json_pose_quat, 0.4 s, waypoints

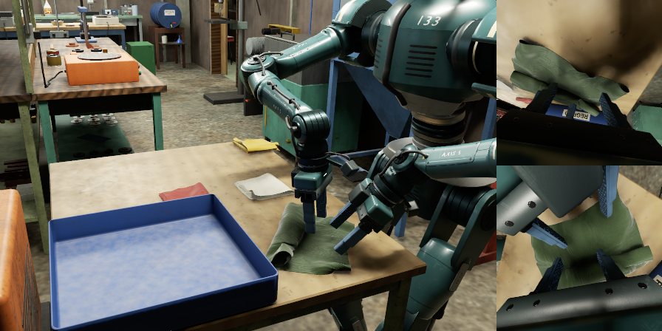R 365 60 53, -9 7 -99, 80 60 -3, 64. L 345 116 40, 47 -37 -80, 50 86 -10, 80. Base. Camera 891 757 518, -43 -83 -37, -89 45 2
{"right": {"position": [0.365, 0.060, 0.053], "rotation": [0.058, -0.447, -0.892, -0.011], "gripper": 0.064}, "left": {"position": [0.345, 0.116, 0.040], "rotation": [0.289, 0.235, 0.919, -0.126], "gripper": 0.080}, "base": [0.000, 0.000, 0.000]}

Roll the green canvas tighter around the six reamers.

{"right": {"position": [0.376, 0.070, 0.046], "rotation": [0.063, -0.350, -0.934, -0.020]}, "left": {"position": [0.337, 0.107, 0.031], "rotation": [0.338, 0.331, 0.872, -0.124]}}
